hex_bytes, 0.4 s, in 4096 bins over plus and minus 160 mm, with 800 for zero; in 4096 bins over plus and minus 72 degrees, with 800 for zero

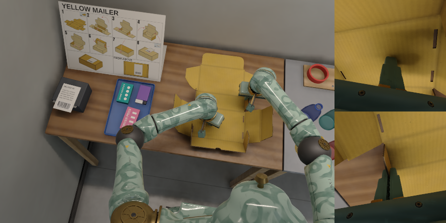R 346 1126 498, 2 99 13, -99 0 14, 2. L 192 1163 399, 23 97 4, -83 18 52, 0. Base. Camera 1179, 1 93 36, 100 -1 0

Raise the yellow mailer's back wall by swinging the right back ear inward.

8348047CD8057E0800FFF80980E844800800800FFF800800800
